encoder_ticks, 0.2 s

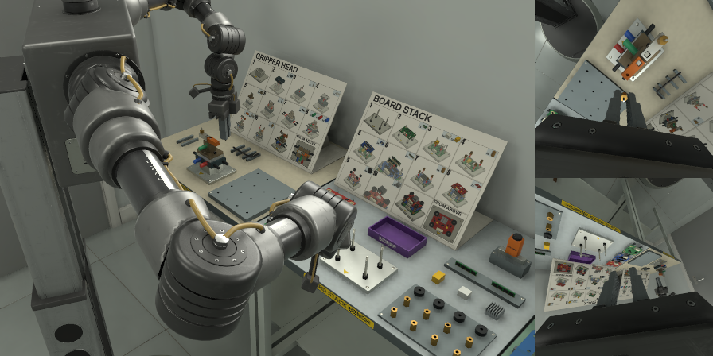R joints 53 80 -71 123 -42 12 54, 400 -310 1107, 19 68 -71, -97 26 -1, 21. L joints 89 53 -119 126 -65 -17 124, 372 340 1015, 0 -1 -100, 58 82 0, 11. Torso joints 932. Base. Camera 97 -1057 1774, 23 81 -54, 96 -29 -1
2652,2959,1237,3448,1575,2183,2668,21,3061,2656,695,3484,1305,1850,3456,11,932,0,0,2048

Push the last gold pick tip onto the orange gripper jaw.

2653,2958,1238,3448,1574,2183,2668,21,3078,2699,691,3530,1286,1849,3458,0,931,0,0,2048
